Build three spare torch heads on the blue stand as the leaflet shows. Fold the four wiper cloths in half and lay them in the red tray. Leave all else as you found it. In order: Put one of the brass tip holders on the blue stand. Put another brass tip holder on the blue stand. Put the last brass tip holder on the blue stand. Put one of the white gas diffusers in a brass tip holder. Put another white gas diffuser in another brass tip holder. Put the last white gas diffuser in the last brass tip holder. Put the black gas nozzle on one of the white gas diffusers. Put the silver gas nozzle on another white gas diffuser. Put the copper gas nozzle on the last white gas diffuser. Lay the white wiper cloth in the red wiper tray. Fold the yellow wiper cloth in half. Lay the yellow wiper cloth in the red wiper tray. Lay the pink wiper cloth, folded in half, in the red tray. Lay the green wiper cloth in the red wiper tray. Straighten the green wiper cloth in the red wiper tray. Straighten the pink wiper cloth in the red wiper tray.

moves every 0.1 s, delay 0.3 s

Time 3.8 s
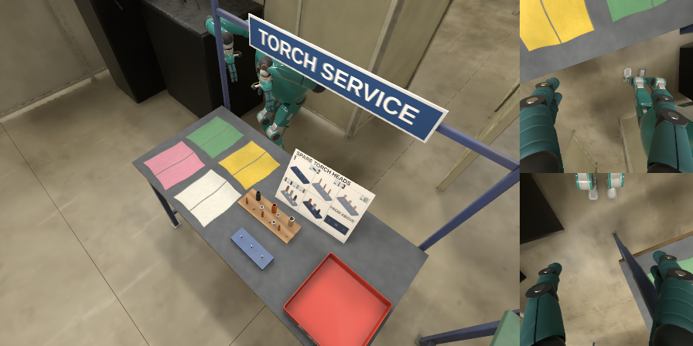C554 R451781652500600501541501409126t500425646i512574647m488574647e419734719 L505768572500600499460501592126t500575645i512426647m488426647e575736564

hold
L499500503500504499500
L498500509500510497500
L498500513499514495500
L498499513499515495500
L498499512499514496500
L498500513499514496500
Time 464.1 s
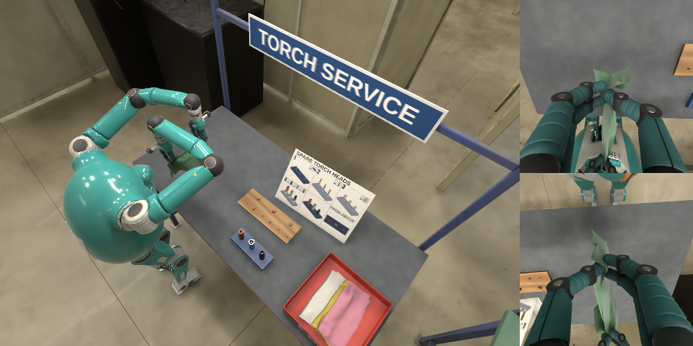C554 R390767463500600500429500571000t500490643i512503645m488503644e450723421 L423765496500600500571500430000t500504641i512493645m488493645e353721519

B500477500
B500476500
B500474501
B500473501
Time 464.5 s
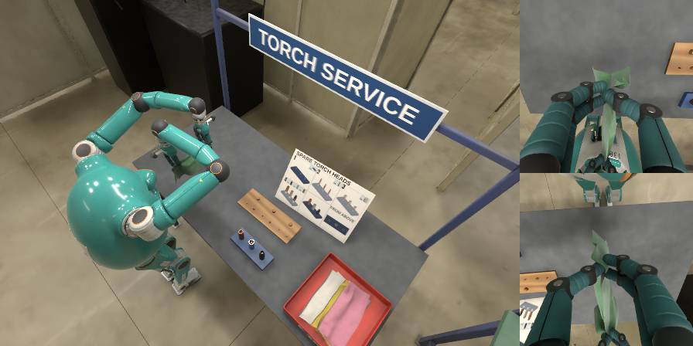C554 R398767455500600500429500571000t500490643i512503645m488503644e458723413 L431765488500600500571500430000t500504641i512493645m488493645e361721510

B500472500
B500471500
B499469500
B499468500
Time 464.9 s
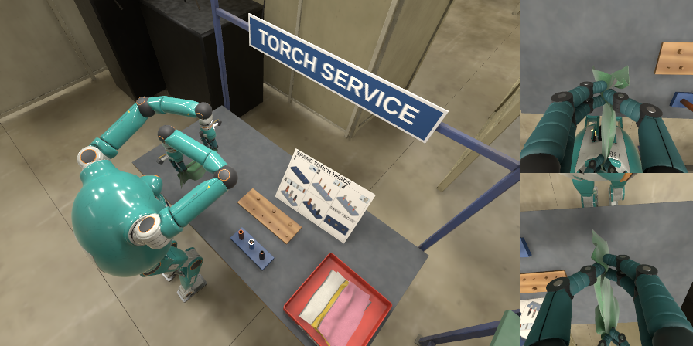C554 R405767448500600500429500570000t500490643i512503645m488503644e464723407 L438765481500600500571500430000t500504641i512493645m488493645e367721504

B500467500
B500467500
B500466500
B500465500
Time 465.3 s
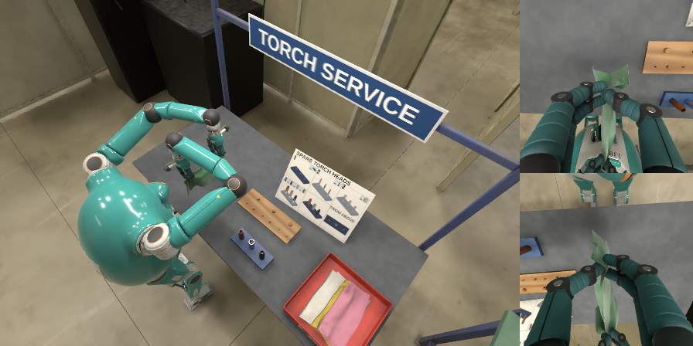C554 R416767436500600500429500570000t500490643i512503645m488503644e476723394 L449765470500600500571500430000t500504641i512493645m488493645e379721492

B500464500
B499464500
B499463500
B500462500
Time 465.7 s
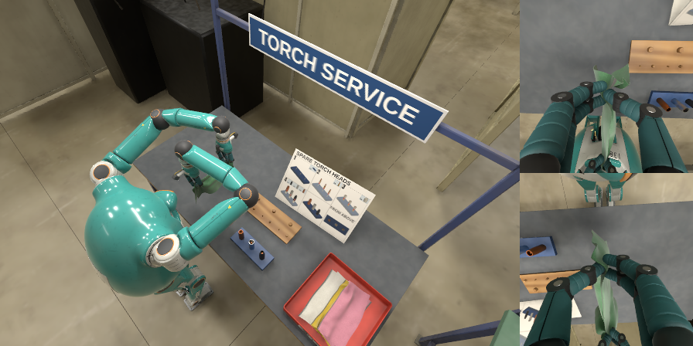C554 R425767427500600500429500570000t500490643i512503645m488503644e484723386 L458765460500600500571500430000t500504641i512493645m488493645e387721483

B500461501
B500461501
B500461500
B499461500
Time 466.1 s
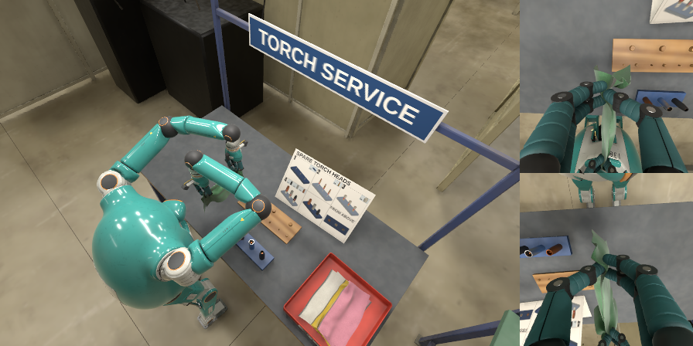C554 R437767415500600500429500570000t500490643i512503645m488503644e496723374 L470765448500600500571500430000t500504641i512493645m488493645e399721472

B499460500
B500460500
B500460500
B500459500
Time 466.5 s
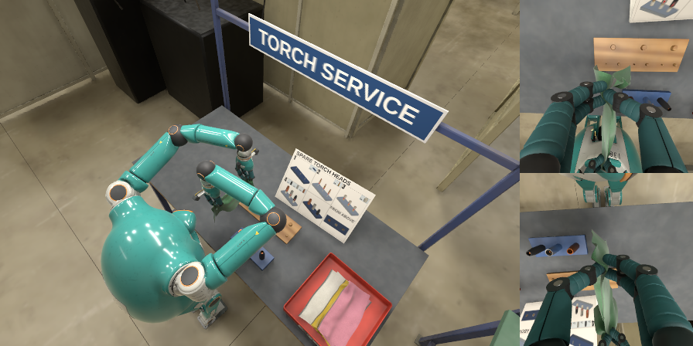C554 R449767403500600500429500570000t500490643i512503645m488503644e508723362 L482765436500600500571500430000t500504641i512493645m488493645e411721459

B499459500
B499460500
L500500499500500499500 B500460500
L500500500 B500460501
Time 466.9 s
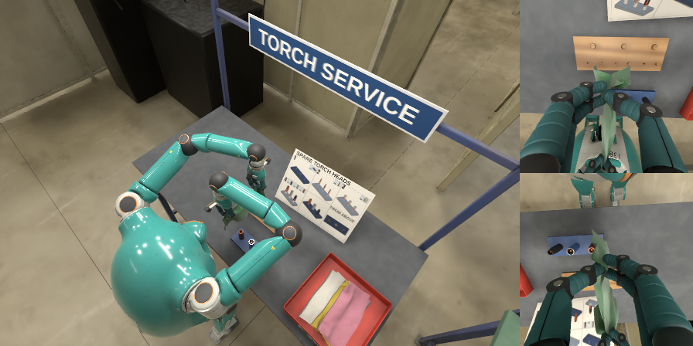C554 R462767390500600500429500570000t500490643i512503645m488503644e520723349 L494765423500600500571500430000t500504641i512493645m488493645e423721446

B500460501
L500500500 B500460500
B499461500
B499461500
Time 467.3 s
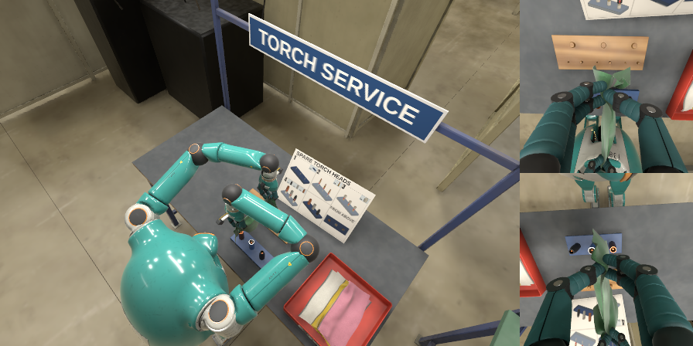C554 R476767376500600500429500570000t500490643i512503645m488503644e536723333 L508765409501600500571500430000t500504641i512493645m488493645e438721431

B500461500
B500462500
B500463500
B500463500
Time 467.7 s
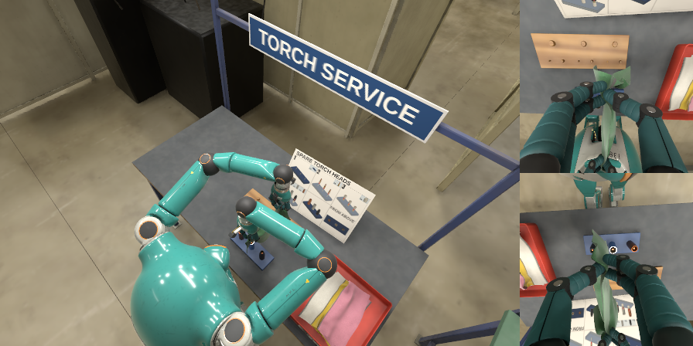C554 R488767363500600500429500570000t500490643i512503645m488503644e548723321 L520765396501600500571500430000t500504641i512493645m488493645e451721418

B499464500
B499465500
B500466500
B500466501
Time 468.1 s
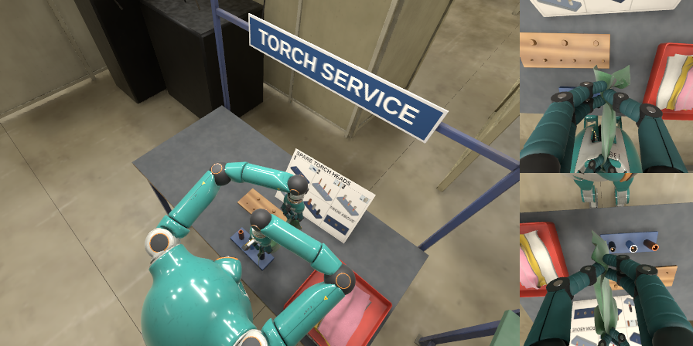C554 R498767353500600500429500570000t500490643i512503645m488503644e557723312 L531765386501600500571500430000t500504641i512493645m488493645e459721410

B500467501
B500469500
B500470500
B499470500
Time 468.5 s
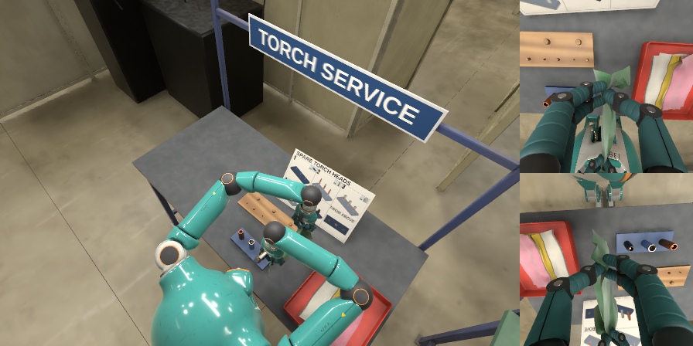C554 R509767342500600500429500570000t500490643i512503645m488503644e568723301 L541765376501600500571500430000t500504641i512493645m488493645e470721399

B499472500
B500473500
B500474500
B500475500
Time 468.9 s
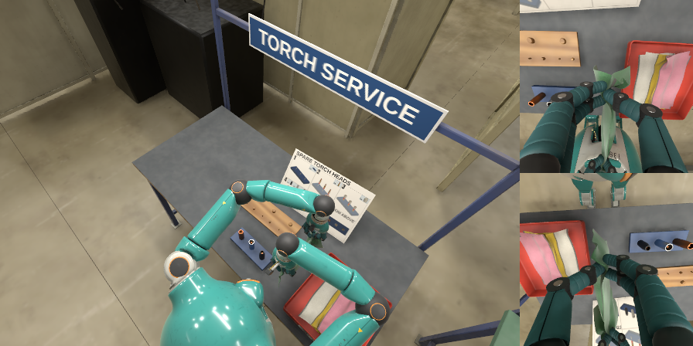C554 R519767332500600500429500570000t500490643i512503645m488503644e579723289 L552765365501600500571500430000t500504641i512493645m488493645e482721387

B500477500
B500478500
B500479500
B500481500
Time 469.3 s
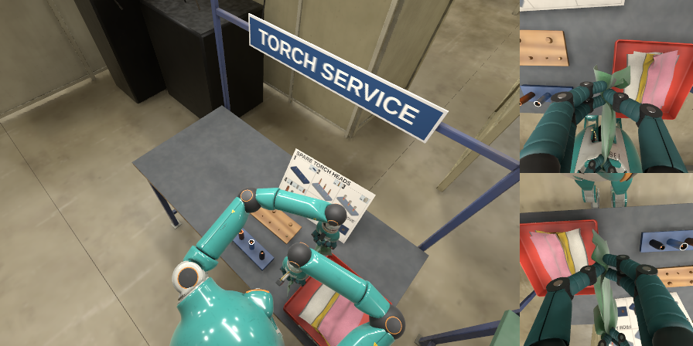C554 R526767325500600500429500570000t500490643i512503645m488503644e585723283 L559765358501600500571500430000t500504641i512493645m488493645e488721381

B499482500
B499484500
B500485500
B500487500
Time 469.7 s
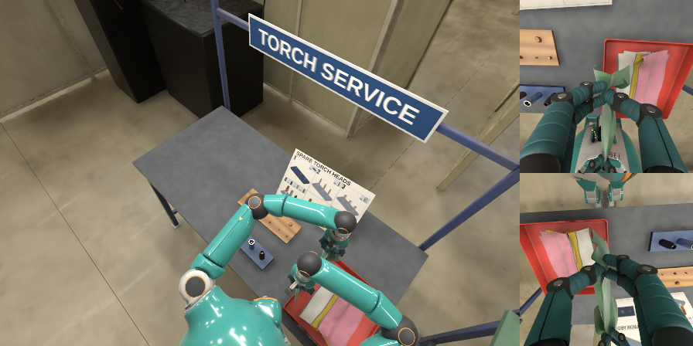C554 R532767318500600500429500570000t500490643i512503645m488503644e592723277 L565765351501600500571500430000t500504641i512493645m488493645e494721374

B500488500
B500490500
B500491500
B500493500
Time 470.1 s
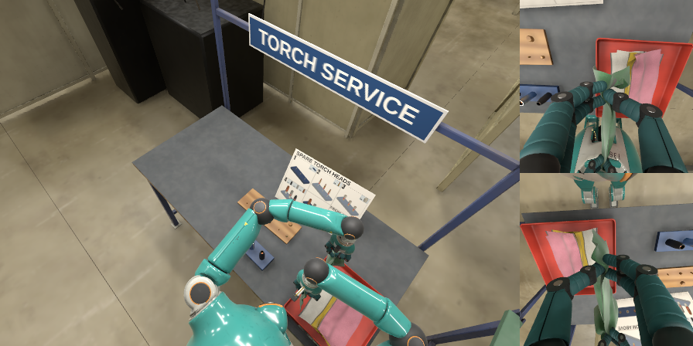C554 R537767313500600500429500570000t500490643i512503645m488503644e597723271 L570765346501600500571500430000t500504641i512493645m488493645e500721368

B500494500
B500496500
hold
B500499500
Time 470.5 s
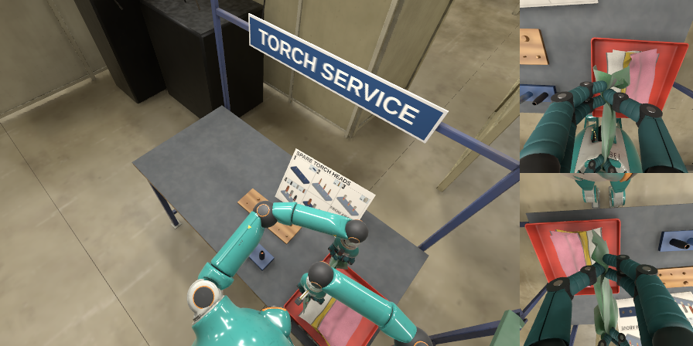C554 R539767311500600500429500570000t500490643i512503645m488503644e599723269 L572765344501600500571500430000t500504641i512493645m488493645e502721366

hold
hold
hold
hold
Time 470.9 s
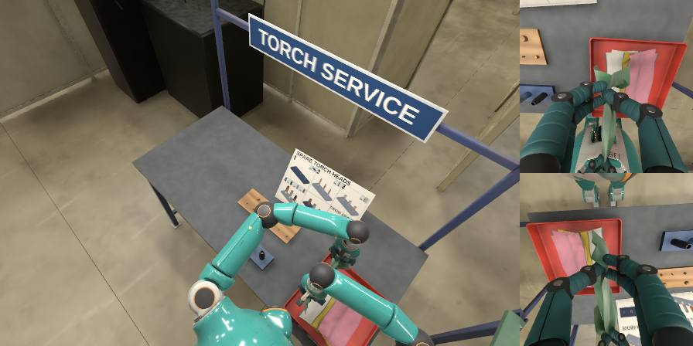C554 R540767311500600500429500570000t500490643i512503645m488503644e600723268 L572765344501600500571500430000t500504641i512493645m488493645e502721366

hold
hold
hold
hold
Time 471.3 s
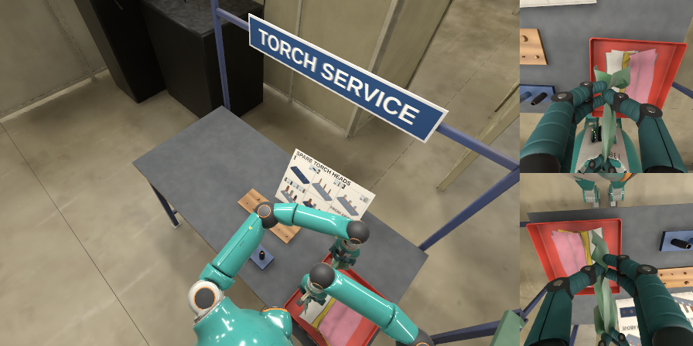C554 R540767310500600500429500570000t500490643i512503645m488503644e600723268 L572765344501600500571500430000t500504641i512493645m488493645e502721366

R499500501
R497501504 L497502504
R494503508 L494504508
R490506513 L490506513
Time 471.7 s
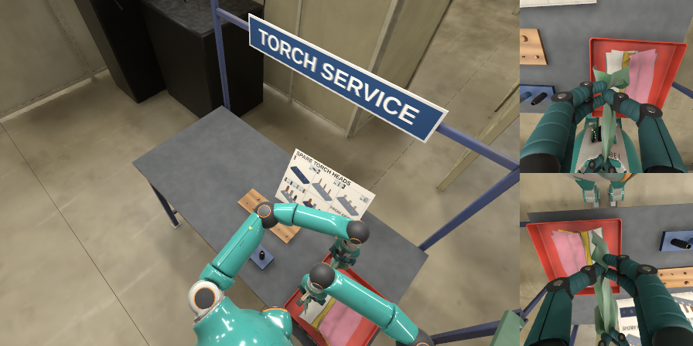C554 R540767310500600500429500570000t500490643i512503645m488503644e600723268 L572765344501600500571500430000t500504641i512493645m488493645e502721366

R486508517 L487508517
R483511519 L484511519
R483514520 L483514520
R483517520 L483517520
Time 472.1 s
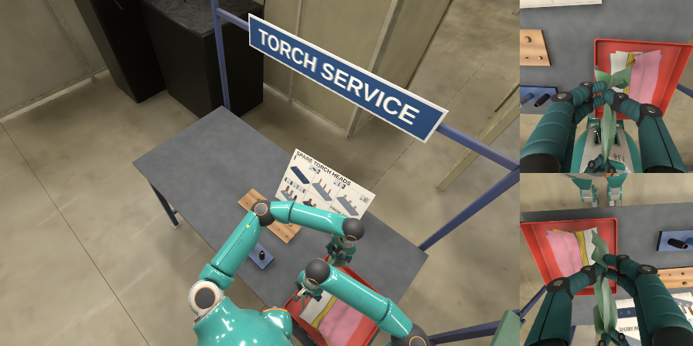C554 R536769316500600500429500570000t500490643i512503645m488503644e596724274 L568767349501600500571500430000t500504641i512493645m488493645e498722370

R484519519 L484519519
R486522516 L486522516
R488524514 L487524514
R490525510 L490525510
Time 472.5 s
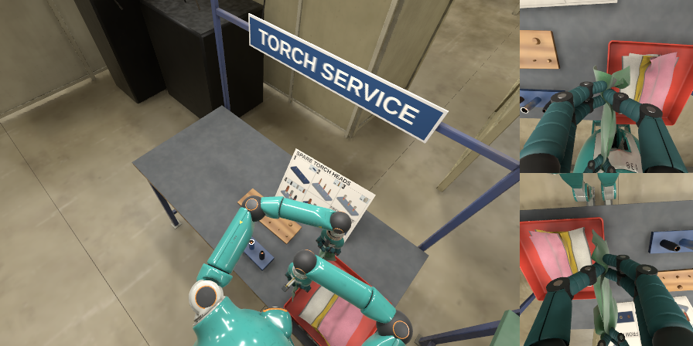C554 R529775324500600500429500570000t500490643i512503645m488503644e591727280 L562773357501600500571500430000t500504641i512493645m488493645e491725374

R493524507 L493524507
R496523504 L496523504
R498522502 L498522502
R500519501 L499519500
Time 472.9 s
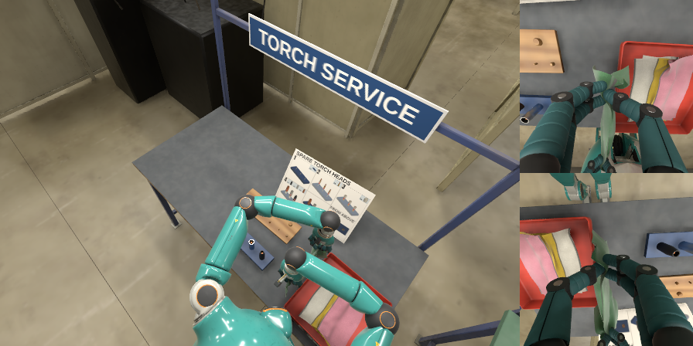C554 R524786329500600500429500570000t500490643i512503645m488503644e586732286 L557784362501600500571500430000t500504641i512493645m488493645e485731379

R500516500 L500516499500501500500
R501513498500501500500 L502513498
R502510497 L502511498
R502506499 L501506499
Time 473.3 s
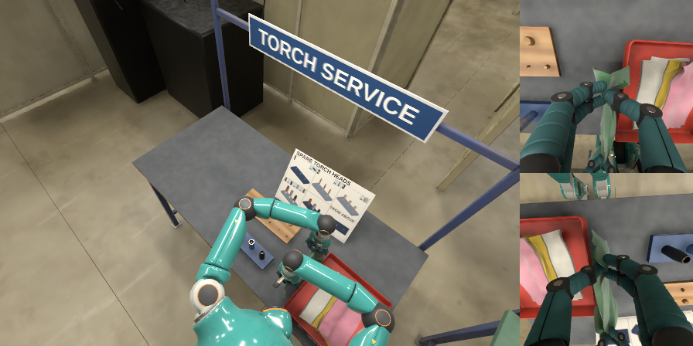C554 R523795330500600500429500570000t500490643i512503645m488503644e585738287 L556793363500600500571500430000t500504641i512493645m488493645e483736380

hold
hold
hold
hold
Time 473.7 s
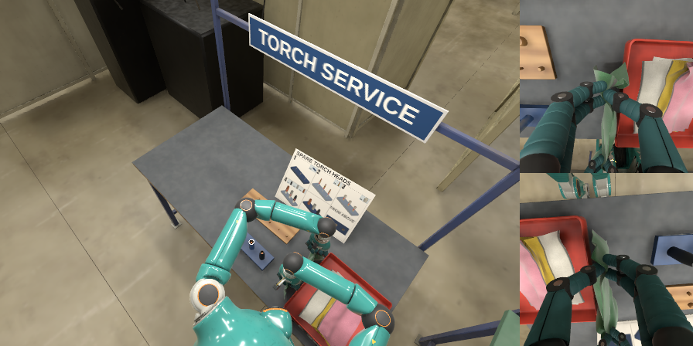C554 R524799329500600500429500571000t500490643i512503645m488503644e586741286 L557797362500600500571500429000t500504641i512493645m488493645e484738380

hold
hold
hold
hold
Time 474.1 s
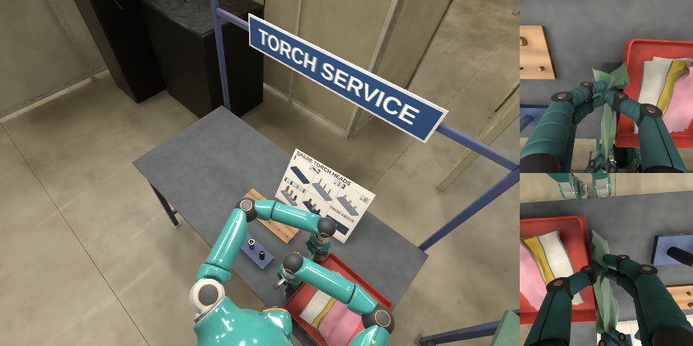C554 R524799329500600500429500571000t500490643i512503645m488503644e586741286 L557797362500600500571500429000t500504641i512493645m488493645e484738380

hold
hold
R504503496 L504503497
R507507493 L508507493
R510509490 L511509490
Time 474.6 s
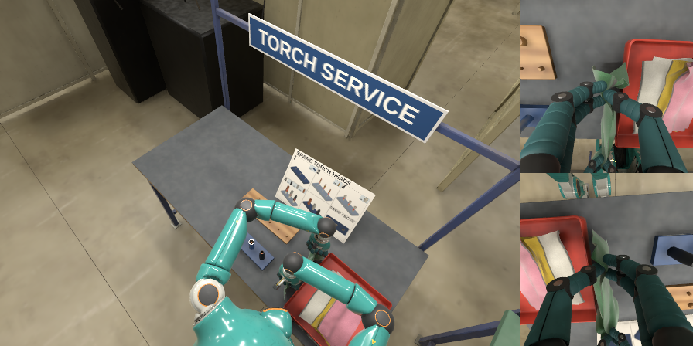C554 R524799329500600500429500571000t500490643i512503645m488503644e586741286 L557797362500600500571500429000t500504641i512493645m488493645e484738380

R512509489e513502490 L512508489
R513509488e513501488 L513508487
R514508487 L513509487500500500500
R514508486 L514508487
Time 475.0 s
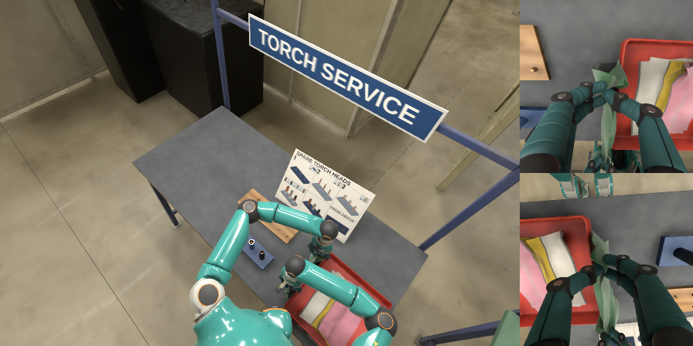C554 R527801327500600500429500571000t500490643i512503645m488503644e589742284 L560799360500600500571500429000t500504641i512493645m488493645e487740378

R514509485 L514509486
R515508486 L514508485
R515508486 L514508485
R514507486 L514507486
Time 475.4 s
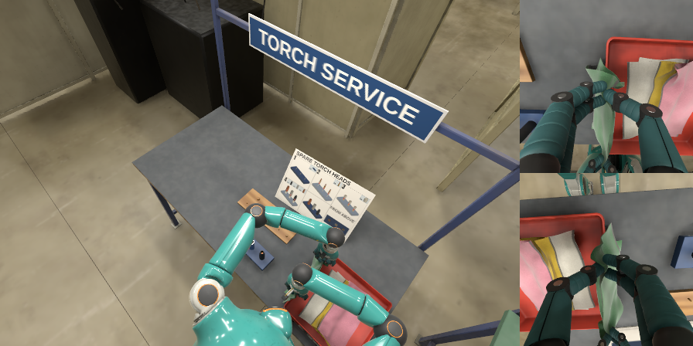C554 R532805321500600500429500571000t500490643i512503645m488503644e595743278 L565803354500600500571500429000t500504641i512493645m488493645e494742375

R514507486 L514506486
R514507486 L514506486
R513506487 L513506487
R512505488 L512505488
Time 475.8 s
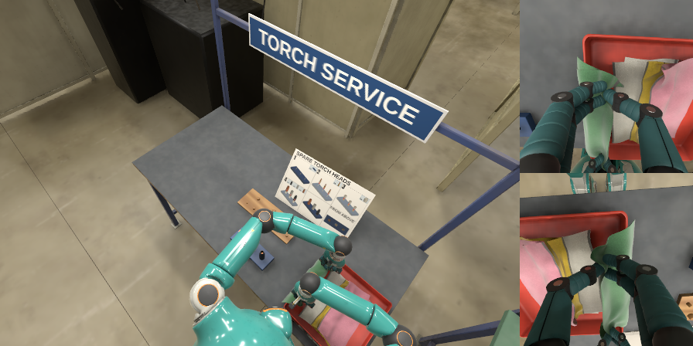C554 R539808314500600500429500571000t500490643i512503645m488503644e601745272 L572806348500600500571500429000t500504641i512493645m488493645e501744370

R510504490 L510505490
R506503495 L506503494
hold
hold
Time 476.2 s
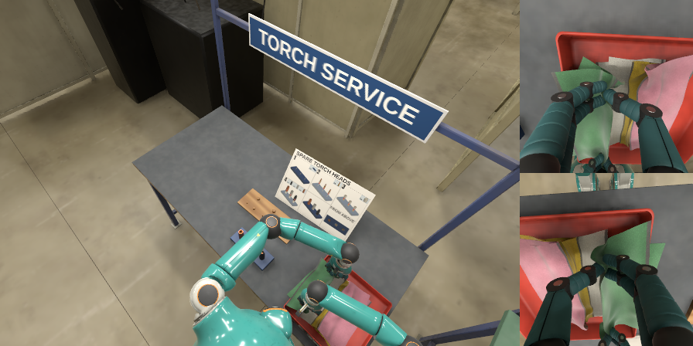C554 R545811309500600500429500571000t500490643i512503645m488503644e605747265 L578809342500600500571500429000t500504641i512493645m488493645e507746365

hold
hold
hold
R504501496 L504502497
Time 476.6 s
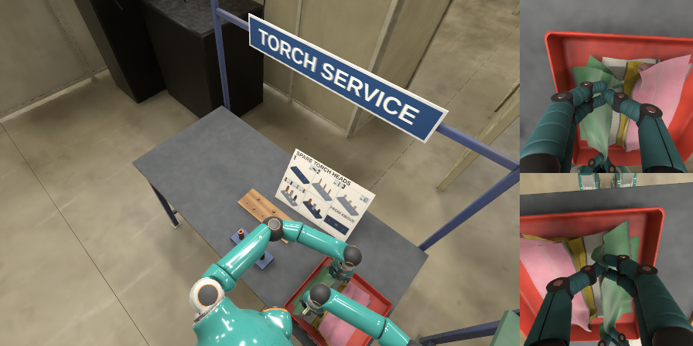C554 R546812307500600500429500571000t500490643i512503645m488503644e607747263 L579810340500600500571500429000t500504641i512493645m488493645e509746364

R508504492 L508504493
R510505490 L510505490
R511505490 L511504491
R511506491 L511504491
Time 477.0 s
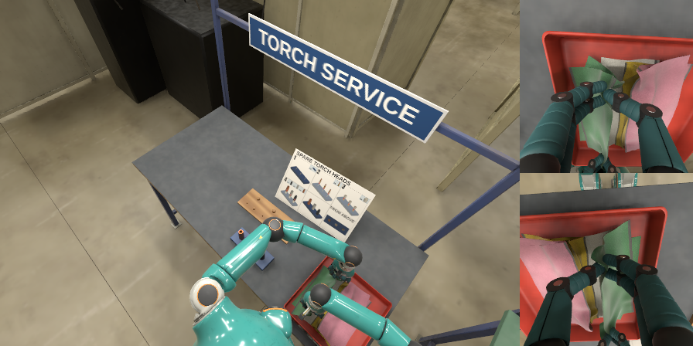C554 R547812306500600500429500571000t500490643i512503645m488503644e607747262 L580810340500600500571500429000t500504641i512493645m488493645e509746363

R510506491 L510504491
R510506491 L509505491
R509506491 L509505491
R508505492 L509504492
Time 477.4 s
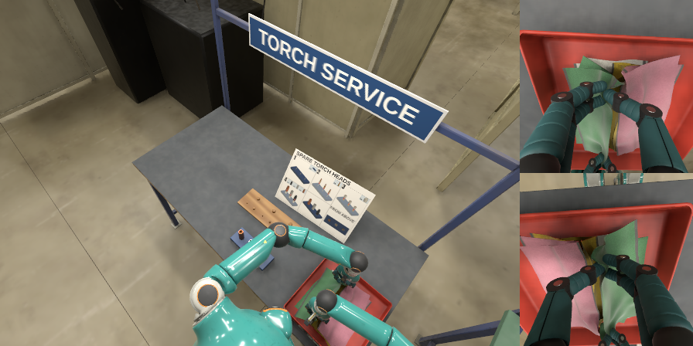C554 R552815301500600500429500571000t500490643i512503645m488503644e611749255 L585813335500600500571500429000t500504641i512493645m488493645e515748357

R507504493 L508503493
R506503495500500499500 L506502494
R505503496 L504502496
L502501498
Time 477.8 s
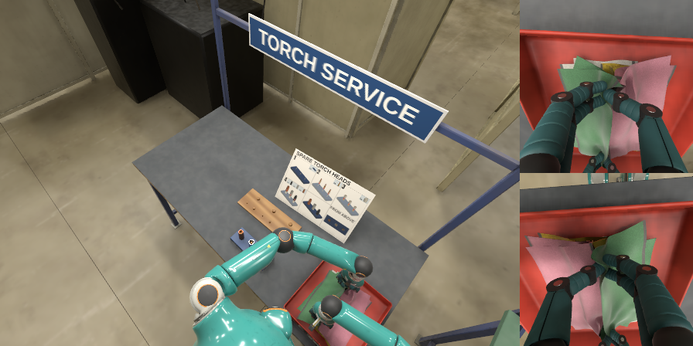C554 R556817298500600500429500571000t500490643i512503645m488503644e613749249 L589814331500600500571500429000t500504641i512493645m488493645e518749353

hold
hold
hold
hold
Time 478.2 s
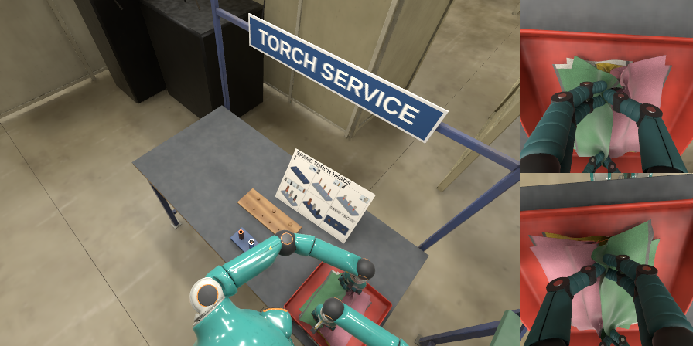C554 R557818297500600500429500571000t500490643i512503645m488503644e613750248 L590815330500600500571500429000t500504641i512493645m488493645e519749352

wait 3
R500499499t500516492i500487493m500488494 Lt500487493i500514494m500513494
R501499498t500508497i500497498m500497498 Lt500496499i500505498m500504498
R502500498t500496501i500510501m500510501 Lt500509503i500494501m500494501
R502501498t500494503i500512502m500512502 Lt500512504i500492502m500492502
R502500498t500488503i500517502m500516502 L501499500t500517504i500487502m500487502
R503500497t500493502i500509501m500508501 L501499499t500508502i500494501m500494501
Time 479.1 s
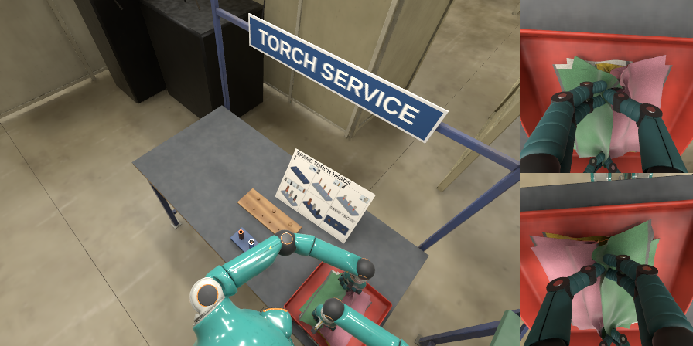C554 R558818296500600500429500571000t500490643i512504645m488504645e613749248 L590815330500600500571500429000t500505642i512493645m488492645e519749352

R503499497t500493500i500507500m500507500 L501498499t500507500i500493500m500493500
R502499498t500497500 L501498499t500503500i500497500m500497500
R501497499t500496500i500504500m500505500 L501496499t500505500i500495500m500495500
R501494499t500496500i500504500m500504500 L500494499
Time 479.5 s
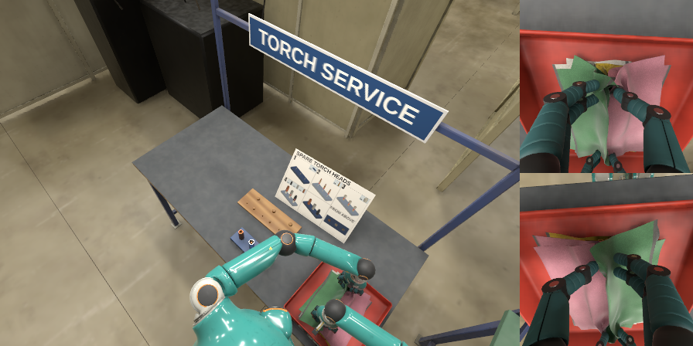C554 R559818295500600500429500571020t500481646i512519647m488518646e614749246 L591815330500600500571500429020t500519646i512482647m488482647e519749351

R501491499m500504500 L500490500t500504500i500496500m500496500
R500488500t500497500i500503500m500503500 L500488500t500503500i500497500m500497500
R499484501e500486501 L500485500i500497500m500497500
R499480502e500484502 L500483500
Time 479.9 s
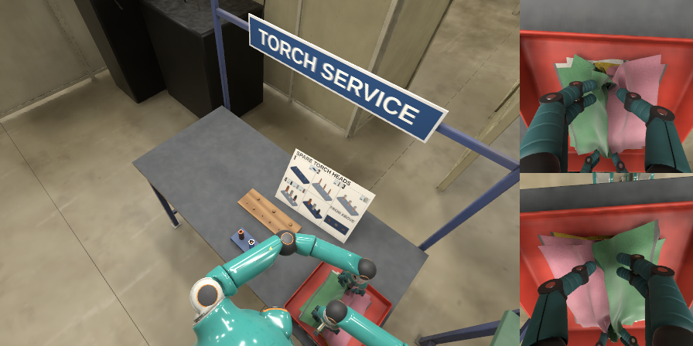C554 R559815295500600500429500571031t500475646i512523647m488523646e615747245 L591812330500600500571500429030t500524646i512477647m488477647e520748351

R498478502i500501500 L500481501
R497479502 L500481501
R496480503 L500481501
R496482503 L499485501
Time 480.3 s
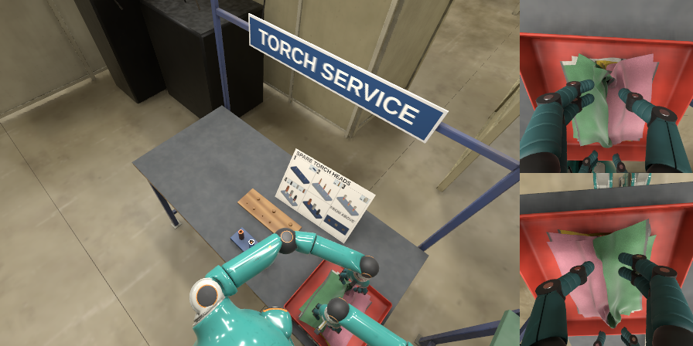C554 R559808295500600500429500571034t500474646i512525647m488525646e614743245 L591805330500600500571500429035t500526646i512475647m488475647e519745351

R497486503 L499488501
R498491502 L499492501
R499496501
L500499500
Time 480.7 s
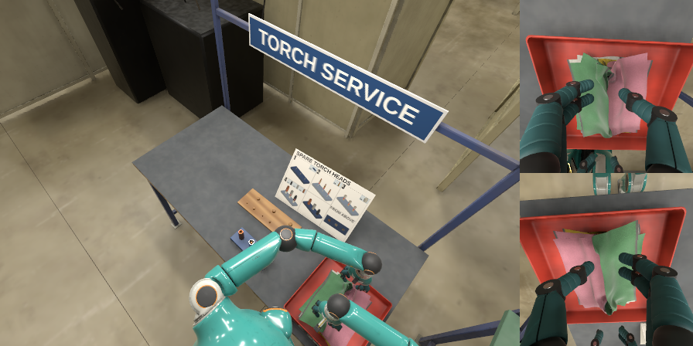C554 R557799297500600500429500571034t500474646i512525647m488525646e614737247 L590797330500600500571500429035t500526646i512474647m488474647e519740352

hold
hold
R499500501t500497500i500503500m500503500 L499500501t500503500i500497500m500497500
R497500502501500501500t500496500i500504500m500504500 L498500503500500501500t500504500
R495499503t500495500i500505500m500505500 L497500505t500505500i500495500m500495500
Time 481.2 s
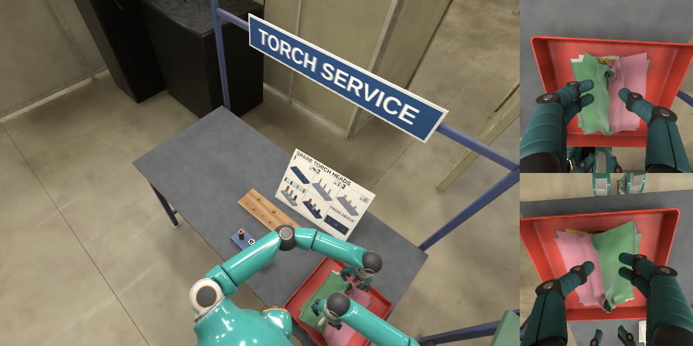C554 R557798297500600500429500571034t500474646i512525647m488525646e613736248 L590796330500600500571500429035t500526646i512474647m488474647e519739352

R495499504501500501500 L497500506501500501500t500503500i500497500m500497500
R494499505501500501500t500495500i500505500m500505500 L496500507502500501500t500505500i500495500m500495500
R493500504501500502500 L496499508502500501500t500503500m500497500
R493500505502500502500t500494500i500506500m500506500 L496499508501500502500t500506500i500494500m500494500
